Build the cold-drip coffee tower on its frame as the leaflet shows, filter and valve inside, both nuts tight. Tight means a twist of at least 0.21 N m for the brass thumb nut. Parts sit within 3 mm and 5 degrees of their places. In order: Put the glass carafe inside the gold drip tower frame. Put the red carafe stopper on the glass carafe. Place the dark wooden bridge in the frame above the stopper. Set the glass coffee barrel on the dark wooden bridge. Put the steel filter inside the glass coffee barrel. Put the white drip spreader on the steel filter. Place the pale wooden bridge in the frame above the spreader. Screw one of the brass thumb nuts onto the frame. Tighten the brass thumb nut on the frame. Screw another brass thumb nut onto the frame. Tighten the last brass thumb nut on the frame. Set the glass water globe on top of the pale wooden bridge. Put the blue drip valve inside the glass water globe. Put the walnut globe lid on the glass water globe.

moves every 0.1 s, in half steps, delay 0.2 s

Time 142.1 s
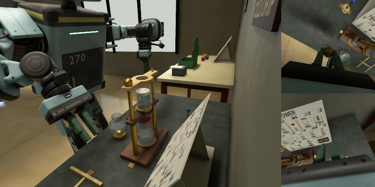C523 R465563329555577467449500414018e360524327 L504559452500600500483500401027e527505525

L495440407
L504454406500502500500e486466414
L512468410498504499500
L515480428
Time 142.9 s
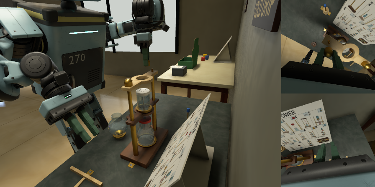C523 R465564328555577467449500414018e360524327 L504540416500600501482500402027e523494490

L500500500
L502500501
L516502504502500501500
L527506509501500503500
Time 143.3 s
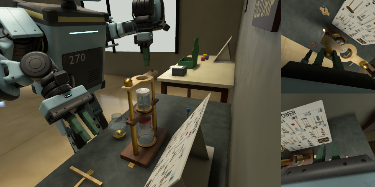C523 R465563329555577467449500414018e360524327 L504539415500600500482500402027e523494490

L524512510
L517516507
hold
hold
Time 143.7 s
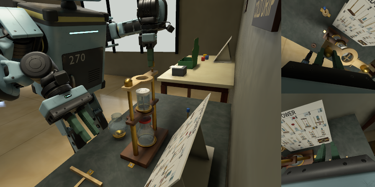C523 R465563329555577467449500414018e360524327 L509541417499600500482500402027e524495492

hold
L500500500
hold
L500502500
L498504499
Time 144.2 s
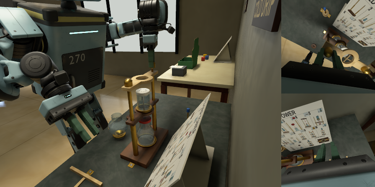C523 R465563329555577467449500414018e360524327 L509542417499600500482500402027e524496492

L498508499
L500508500
L500508500
L500508500
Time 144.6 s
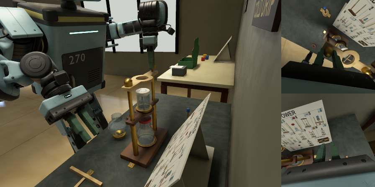C523 R465563329555577467449500414018e360524327 L509544417499600501482500402027e524497492

L500510500
L500508500
L500506500
hold
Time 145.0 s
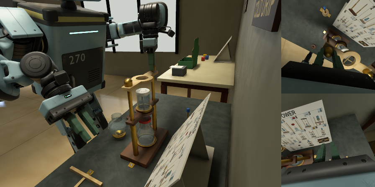C523 R465563329555577467449500414018e360524327 L509546417499600500482500402027e524498492

hold
L500500500502544501507
L500502500500590500500
L500502500500606500500
L501502498500606500500
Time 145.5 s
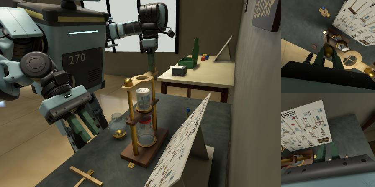C523 R465563329555577467449500414018e360524327 L509546417499600501470500405027e524498492

L501502498500606500500
L501502498498606499500
L499502497498608499500
L499502497500608500500
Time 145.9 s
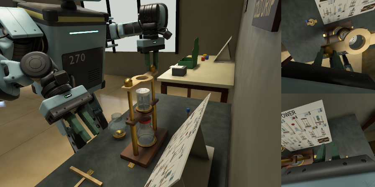C523 R465563329555577467449500414018e360524327 L510546417499600501411500455028e524500492

L497502497500606500500
L497502497497606501500
L497502497497608501500
L496502498500606500500
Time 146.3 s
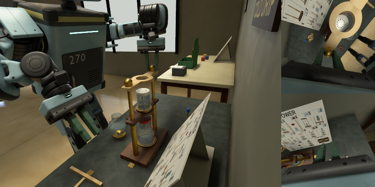C523 R465563329555577467449500414018e360524327 L510546417500600501405500533028e524501492

L494502498500606500500
L494502498500608500500e500498500
L494502498499608502500
L494502500499608502500
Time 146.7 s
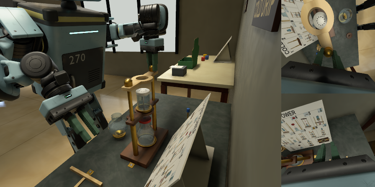C523 R465563329555577467449500414018e360524327 L510546417500600500458500591028e524502492

L494502500499606502500
L494502500500608500500
L495502502500608500500
L495502502499608502500
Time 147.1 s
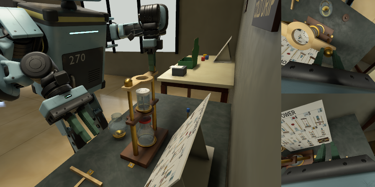C523 R465564328555577467449500414018e360524327 L510546417499600500536500593028e524502492

L495502502499606502500
L495502502499590502510
L497502503500516500508
L497500501500436500500
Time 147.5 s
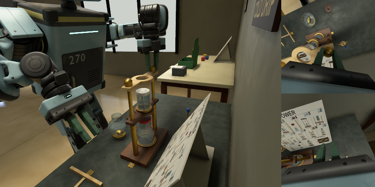C523 R465563328555577467449500414018e360524327 L510546417499600500592501538028e524503492

L500498500502398501500e499492502
L500500500501392503500
L500500500500390500500
L500502500500390500500
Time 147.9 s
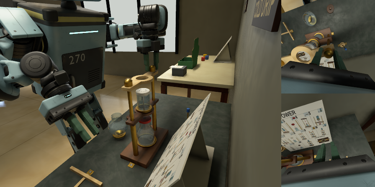C523 R465563329555577467449500414018e360524327 L509546417499600500579501561036e524503492

L500500500500390500500
L500500500500390500500
L500500500500390500500e500492500
L500500500499390502500
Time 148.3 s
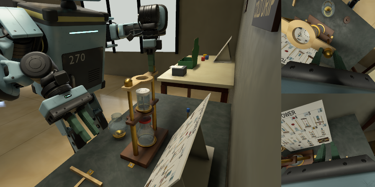C523 R465563329555577467449500414018e360524327 L509546417500600500508500600036e524502492

L500500500499390502500
L502500501502392501500
L500500500502390501500
L500500500500390500500
